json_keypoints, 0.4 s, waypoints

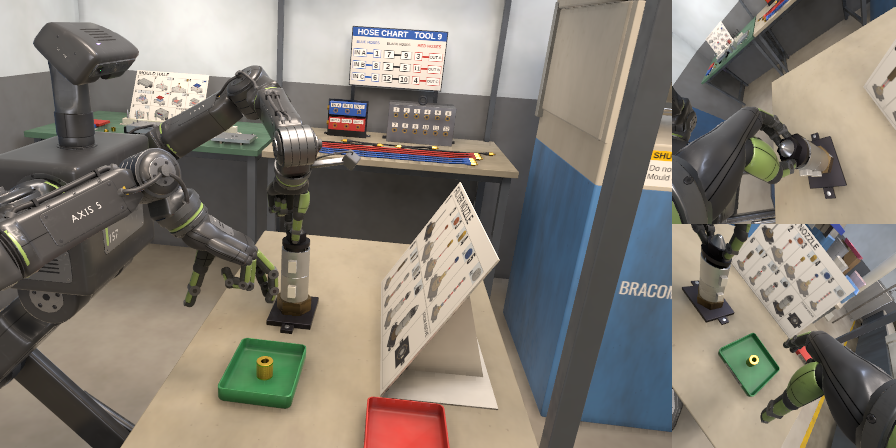R 373 -230 176, 0 0 -100, 92 38 0, 96, tips 15 -12 123, 24 105 124, 6 106 125, -10 40 66, -21 39 59. L 428 39 183, 0 0 -100, 25 -97 0, 29, tips 13 -24 124, 23 -70 126, 4 -66 125, -11 -43 55, -22 -42 51. Base. Camera 581 -942 572, -7 94 -35, 99 10 6
{"right": {"points": [372.9, -230.0, 296.1, 319.7, -252.5, 176.0, 426.9, -208.2, 176.2], "thumb": [15.0, -12.3, 123.0], "index": [23.7, 105.4, 124.3], "middle": [6.1, 106.3, 125.3], "ring": [-10.1, 39.8, 66.3], "little": [-21.1, 38.8, 59.4]}, "left": {"points": [428.0, 39.3, 303.1, 434.6, 15.3, 183.2, 422.3, 62.6, 183.0], "thumb": [13.5, -24.4, 124.0], "index": [23.3, -70.2, 125.8], "middle": [4.2, -66.3, 124.6], "ring": [-10.5, -43.4, 55.5], "little": [-22.1, -41.9, 50.8]}, "base": [0.0, 0.0, 0.000]}

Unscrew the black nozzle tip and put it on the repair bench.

{"right": {"points": [375.0, -229.7, 295.4, 321.5, -252.3, 175.4, 428.7, -208.0, 175.4], "thumb": [14.9, -12.0, 123.1], "index": [23.8, 105.4, 124.3], "middle": [5.4, 106.3, 125.3], "ring": [-10.1, 39.9, 65.9], "little": [-20.8, 38.8, 59.4]}, "left": {"points": [431.1, 40.2, 301.8, 435.7, 4.3, 181.7, 427.7, 76.7, 181.8], "thumb": [15.7, -12.4, 124.0], "index": [23.5, -78.4, 125.8], "middle": [6.2, -82.1, 124.7], "ring": [-10.5, -41.2, 60.7], "little": [-21.2, -39.8, 55.4]}}
